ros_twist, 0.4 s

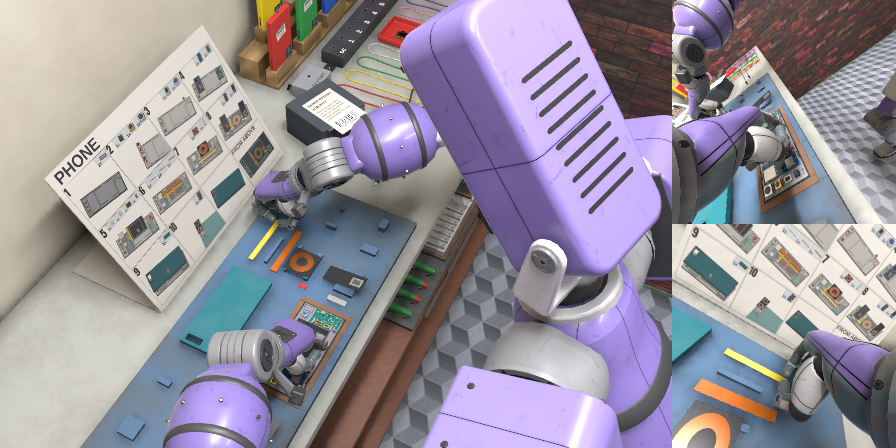R 578 -213 15, -2 3 -100, 100 -7 -2, 0, tips 17 36 106, 19 55 108, 7 45 63, -11 42 56. L 392 39 30, 0 3 -100, 0 100 3, 0, tips 33 -78 94, 28 -110 122, 5 -40 64, -10 -38 59. Base. Camera 86 478 1057, 30 -55 -78, -88 -47 0

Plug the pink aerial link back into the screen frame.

right_twist: {linear: {x: 0.001, y: 0.000, z: -0.015}, angular: {x: 0.00, y: 0.00, z: 0.00}}
right_gripper: {position: 0.000}
right_thumb: {thumb_x: 0.000, thumb_y: 0.000, thumb_z: 0.000}
right_index: {index_x: 0.000, index_y: 0.000, index_z: 0.000}
right_middle: {middle_x: 0.000, middle_y: 0.000, middle_z: 0.000}
right_ring: {ring_x: 0.000, ring_y: 0.000, ring_z: 0.000}
left_twist: {linear: {x: 0.001, y: -0.006, z: 0.000}, angular: {x: 0.00, y: 0.00, z: 0.00}}
left_gripper: {position: 0.000}
left_thumb: {thumb_x: 0.000, thumb_y: 0.000, thumb_z: 0.000}
left_index: {index_x: 0.000, index_y: 0.000, index_z: 0.000}
left_middle: {middle_x: 0.000, middle_y: 0.000, middle_z: 0.000}
left_ring: {ring_x: 0.000, ring_y: 0.000, ring_z: 0.000}
cmd_vel: {linear: {x: 0.000, y: 0.000}, angular: {z: 0.000}}
